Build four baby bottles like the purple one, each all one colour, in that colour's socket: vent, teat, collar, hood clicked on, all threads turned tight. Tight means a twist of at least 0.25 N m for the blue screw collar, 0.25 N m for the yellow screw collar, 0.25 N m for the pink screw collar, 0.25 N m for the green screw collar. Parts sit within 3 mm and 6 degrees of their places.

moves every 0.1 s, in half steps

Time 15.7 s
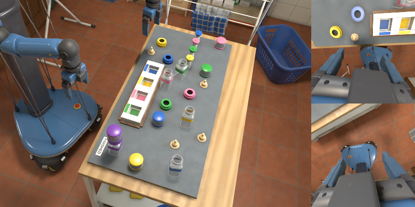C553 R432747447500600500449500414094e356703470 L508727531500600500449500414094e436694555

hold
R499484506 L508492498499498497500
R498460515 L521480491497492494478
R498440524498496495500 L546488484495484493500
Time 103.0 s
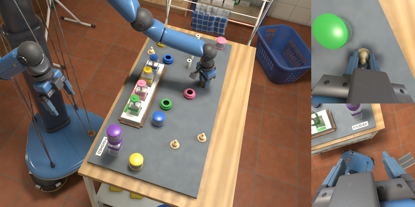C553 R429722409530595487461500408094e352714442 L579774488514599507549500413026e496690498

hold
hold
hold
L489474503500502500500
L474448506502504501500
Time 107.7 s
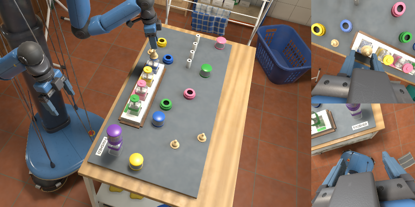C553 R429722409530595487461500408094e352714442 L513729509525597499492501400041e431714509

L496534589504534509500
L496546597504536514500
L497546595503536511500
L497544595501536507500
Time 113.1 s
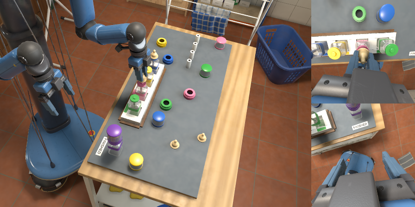C553 R429722409530595487461500408094e352714442 L500737460514599493449501414024e436714509

hold
L497516501
L497532501499500502500
L500530500
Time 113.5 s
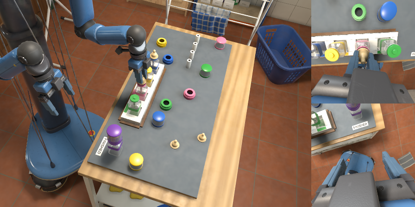C553 R429722409530595487461500408094e352714442 L500740460513599492449500414024e435714510

L500520500
L499510502
hold
L500502500
hold
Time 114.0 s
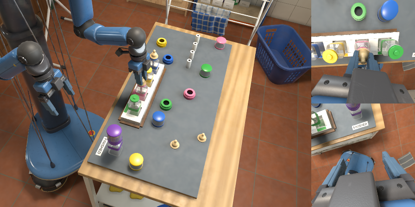C553 R429722409530595487461500408094e352714442 L500743460513599492449500414024e434714510

L500502500500500500516
hold
hold
hold
hold
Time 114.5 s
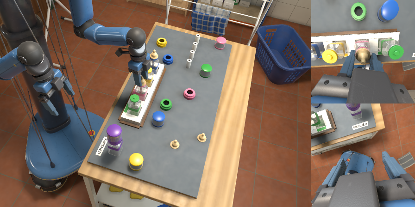C553 R429722409530595487461500408094e352714442 L500743460513599492449500414040e433714510

hold
L500494500
L500474500
L500452500499500497500
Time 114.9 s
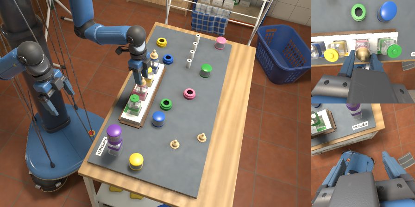C553 R429722409530595487461500408094e352714442 L500739460513599492449500414040e434714510

L500436500494500490500
L499432502488500484500
L499456502491500488500
L499484502
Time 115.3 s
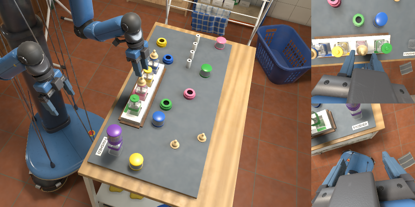C553 R429722409530595487461500408094e352714442 L500728460522597486449499414040e434714510

hold
hold
hold
hold
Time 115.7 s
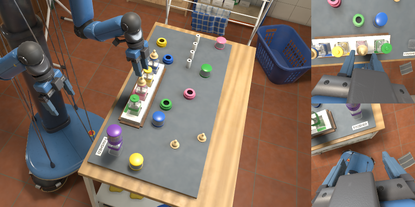C553 R429722409530595487461500408094e352714442 L500728460522597486449499414040e434714510

B502497500
B509487500
B518474500
L497500489 B525463500
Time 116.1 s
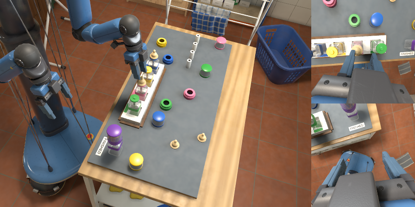C553 R427722403530595486461499408094e350714435 L498728454521596485449498414040e432714504

B528458500
B528458500
B523465500
B515477500
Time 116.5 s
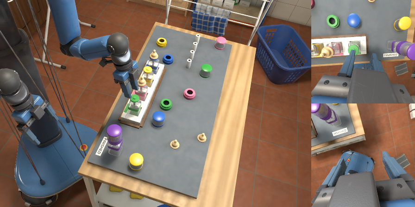C553 R419723378530595488461501408094e343714415 L490728429522597487449500414040e425714483

B506492500
hold
hold
hold
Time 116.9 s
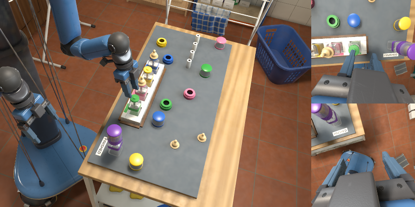C553 R420722381530595487461500408094e343714412 L491728432522597486449498414040e425714481

hold
hold
hold
hold
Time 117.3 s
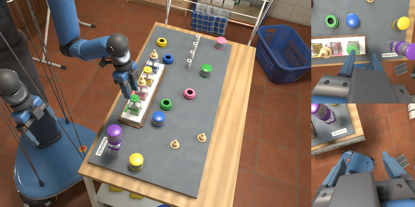C553 R419722379530595488461500408094e343714412 L490728430522597486449499414040e425714481

hold
hold
L519512490503500504508
L538526473505500507500
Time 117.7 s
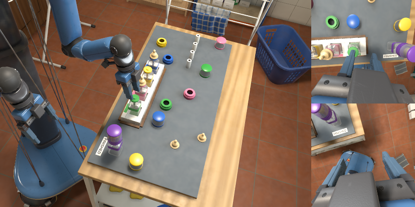C553 R420722380530595487461500408094e343714412 L493730429520597487449499414040e426714479

L554536461509500512500
L563542457509500512500
L567546457505500507500
L568546460
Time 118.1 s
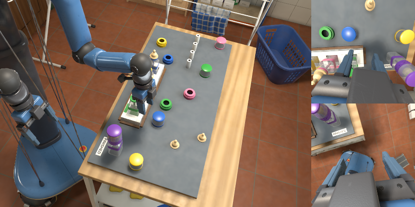C553 R420722379530595487461500408094e343714412 L508740420512599492449500414048e439713469

L568546460500500500500
L567546457
L568546456
L568546456
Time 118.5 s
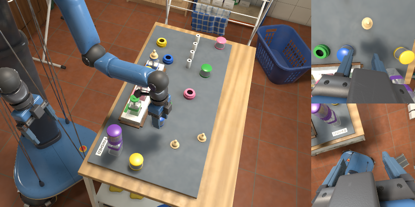C553 R419722380530595487461500408094e343714412 L523750411512599493449500414048e451709462

L568546456
L567546457
L558538466
L544528474
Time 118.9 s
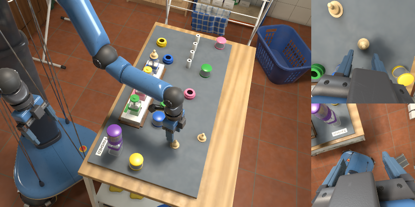C553 R420722380530595487461500408094e343714412 L537760402512599493449500414048e463702453

L525516484
hold
hold
hold
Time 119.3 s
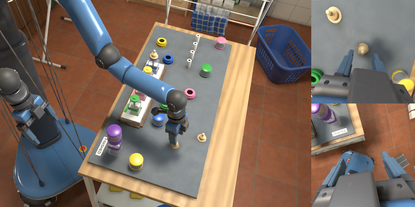C553 R419722380530595487461500408094e343714412 L538761401513599492449500414048e466700451

hold
hold
hold
L499500497
hold
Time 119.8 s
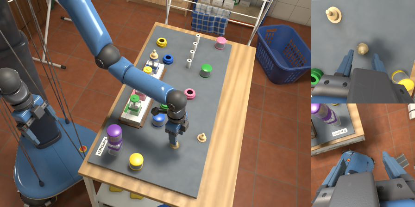C553 R420722380530595487461500408094e343714412 L538761401513599492449500414048e466700451

hold
hold
L501520503
L501540503
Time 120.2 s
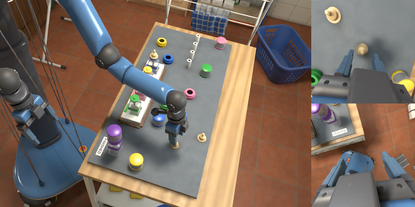C553 R419722380530595487461500408094e343714412 L538762400513599492449500414048e466700451

L501546503
L502544501
L500534500
L500520500
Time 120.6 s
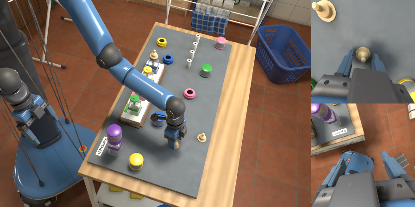C553 R420722380530595487461500408094e343714412 L539773401512599492449500414048e467699451

L500508500
hold
hold
L500500500500500500471
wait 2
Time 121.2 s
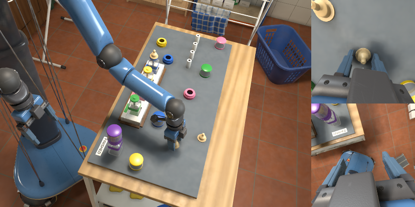C553 R420722380530595487461500408094e343714412 L539774401513599492449500414048e467699450

hold
hold
hold
hold
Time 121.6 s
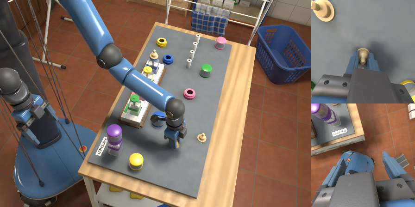C553 R420722380530595487461500408094e343714412 L539774401513599492449500414024e467699450

hold
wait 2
L495468504
L487438511501500498500
L466430529
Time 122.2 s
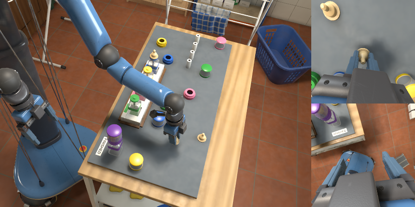C553 R420722380530595487461500408094e343714412 L537765403514599492449500414024e464701452

L445432545
L432440556
L427450560
L427454560
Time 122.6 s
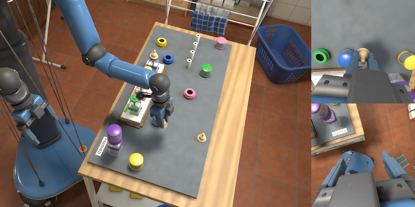C553 R419722380530595487461500408094e343714412 L522752415514599492449500414024e451709462

L427454560
L427454560
L426454562
L426452562
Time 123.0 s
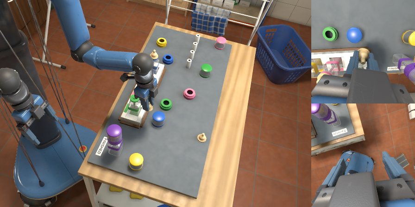C553 R420722380530595487461500408094e343714412 L506742428514599492449500414024e437713472

L427456560
L439472551
L453490538500500500500
L474500522
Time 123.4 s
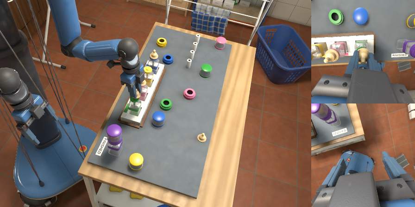C553 R419722380530595487461500408094e343714412 L494737438514599492449500414024e426714480

hold
hold
hold
L499516502501500503500
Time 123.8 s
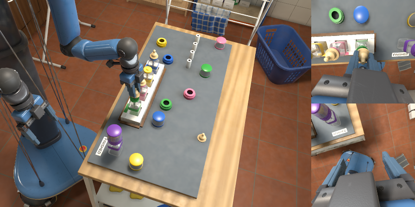C553 R420722380530595487461500408094e343714412 L494737438514599492449500414024e424714481

L498532503
L498530503
L499520502
L500510500
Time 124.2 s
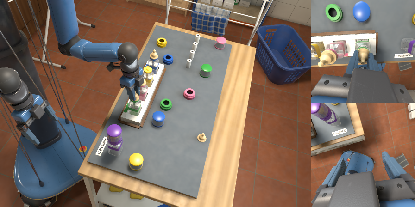C553 R419722380530595487461500408094e343714412 L493743439513599493449500414024e422714482

hold
hold
L500500500500502500516
hold
hold
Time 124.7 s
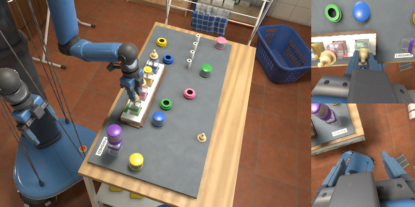C553 R420722380530595487461500408094e343714412 L493743438513599492448500414024e422714482

hold
hold
hold
hold
L500500500
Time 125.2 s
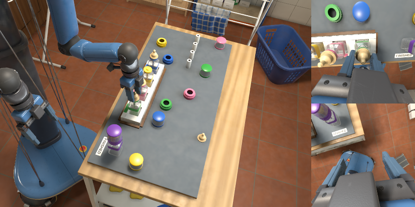C553 R420722380530595487461500408094e343714412 L493743438513599492448500414040e422714482

L500484500498500499500
L500452500497500496500
L515442494496500495508
L540458486495500493500
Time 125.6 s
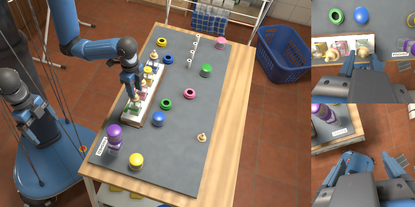C553 R420722380530595487461500408094e343714412 L494737438515599491448500414040e425714480

L564486476
L582516468
L590534466498500499500
L593538465497500494500
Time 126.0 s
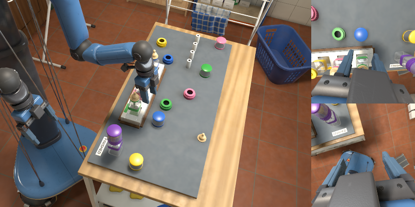C553 R420722380530595487461500408094e343714412 L511737432517598489448499414048e438713473

L593536465496500491500
L590536466496500491500
L590536466495500493500
L593538465493500492500
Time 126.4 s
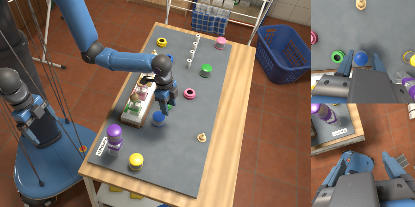C553 R419722380530595487461500408094e343714412 L532745424522596486448499415048e450710467

L593538465494500490500
L593538465496500491500
L593538465496500491500
L591538464494500490500
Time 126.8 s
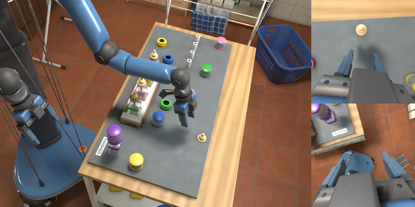C553 R420722380530595487461500408094e343714412 L553754416528594483448500415048e465703461

L582534468493500492500
L570528473495500493500
L546518482
L520508493
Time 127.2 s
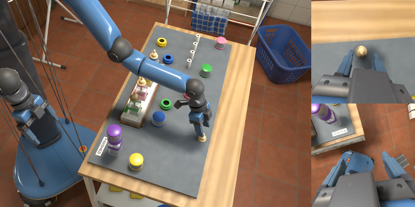C553 R420722380530595487461500408094e343714412 L568760410532592480448499415048e478694456

hold
hold
hold
hold
